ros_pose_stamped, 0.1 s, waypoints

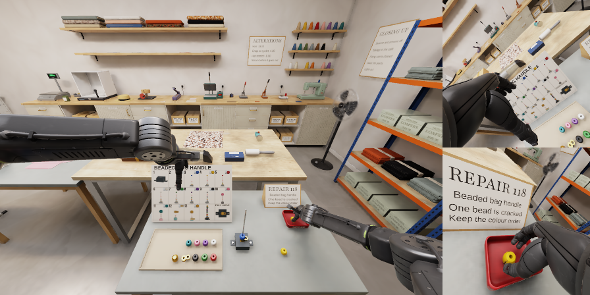R 611 -391 40, 17 20 -97, 75 -67 0, 36, tips 12 15 105, 20 63 105, 5 64 106, -9 34 50, -18 34 45. L 502 112 424, 0 0 -100, -100 0 0, 81, tips 13 10 103, 18 -89 104, 3 -90 105, -11 -90 102, -24 -88 86. Base. Camera 145 -3 734, 86 -2 -51, -2 -100 0
right_pose: {position: {x: 0.6112, y: -0.3914, z: 0.0403}, orientation: {x: -0.905, y: -0.405, z: -0.120, w: 0.054}}
right_gripper: {position: 0.0364}
right_thumb: {thumb_x: 0.0117, thumb_y: 0.0147, thumb_z: 0.1046}
right_index: {index_x: 0.0203, index_y: 0.0632, index_z: 0.1053}
right_middle: {middle_x: 0.0054, middle_y: 0.0641, middle_z: 0.1056}
right_ring: {ring_x: -0.0086, ring_y: 0.0343, ring_z: 0.0502}
right_little: {little_x: -0.0183, little_y: 0.0340, little_z: 0.0453}
left_pose: {position: {x: 0.5021, y: 0.1121, z: 0.4239}, orientation: {x: 0.707, y: -0.707, z: -0.001, w: 0.001}}
left_gripper: {position: 0.0806}
left_thumb: {thumb_x: 0.0127, thumb_y: 0.0104, thumb_z: 0.1033}
left_index: {index_x: 0.0177, index_y: -0.0891, index_z: 0.1042}
left_middle: {middle_x: 0.0034, middle_y: -0.0896, middle_z: 0.1052}
left_ring: {ring_x: -0.0105, ring_y: -0.0901, ring_z: 0.1021}
left_little: {little_x: -0.0236, little_y: -0.0879, little_z: 0.0857}
base: {forward: 0.0000, left: 0.0000, turn_left: 0.000}

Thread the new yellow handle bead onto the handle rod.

right_pose: {position: {x: 0.5843, y: -0.3744, z: 0.0649}, orientation: {x: -0.884, y: -0.441, z: -0.136, w: 0.073}}
right_gripper: {position: 0.0377}
right_thumb: {thumb_x: 0.0118, thumb_y: 0.0134, thumb_z: 0.1046}
right_index: {index_x: 0.0203, index_y: 0.0640, index_z: 0.1053}
right_middle: {middle_x: 0.0053, middle_y: 0.0649, middle_z: 0.1055}
right_ring: {ring_x: -0.0087, ring_y: 0.0337, ring_z: 0.0522}
right_little: {little_x: -0.0182, little_y: 0.0328, little_z: 0.0483}
left_pose: {position: {x: 0.5018, y: 0.1119, z: 0.4240}, orientation: {x: 0.708, y: -0.706, z: -0.001, w: 0.001}}
base: {forward: 0.0007, left: 0.0002, turn_left: 0.000}
